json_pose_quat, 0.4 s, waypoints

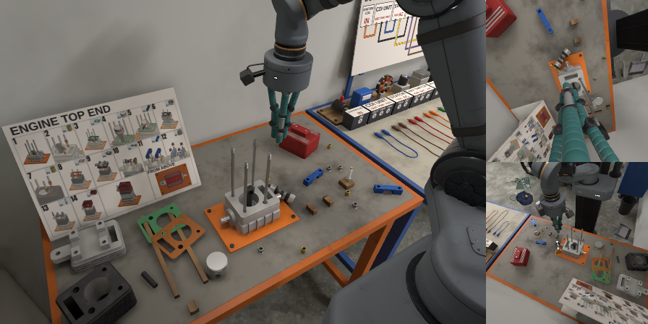R 531 -17 241, 1 0 -100, -90 -44 -1, 10. Base. Camera 35 383 684, 65 -39 -65, -50 -86 2
{"arm": {"position": [0.531, -0.017, 0.241], "rotation": [0.003, -0.847, 0.531, -0.001], "gripper": 0.010}, "base": [0.000, 0.000, 0.000]}

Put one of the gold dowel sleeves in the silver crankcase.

{"arm": {"position": [0.544, 0.036, 0.274], "rotation": [-0.001, -0.752, 0.660, 0.000], "gripper": 0.000}}
